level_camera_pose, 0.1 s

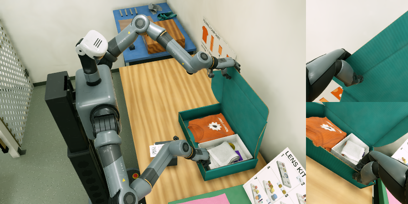R 177 1139 732, 7 100 2, 97 -8 21, 0, tips 17 39 123, 24 53 125, 6 55 124, -13 55 121. L 370 830 1054, 47 88 11, -85 48 -21, 24, tips 17 -26 124, 25 -67 125, 6 -67 125, -14 -67 121. Base. Camera 1214, -4 69 72, 100 6 0
R544785433507600502597492521000t500500500i500500500m500500500r500500500 L592708513547588511415548479024t500500500i500500500m500500500r500500500 B500500500

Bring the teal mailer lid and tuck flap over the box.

Rt503516494i499491496m500495498r500499500 L592708513546588512415548478017t501493498i500504499m500501500r501506500
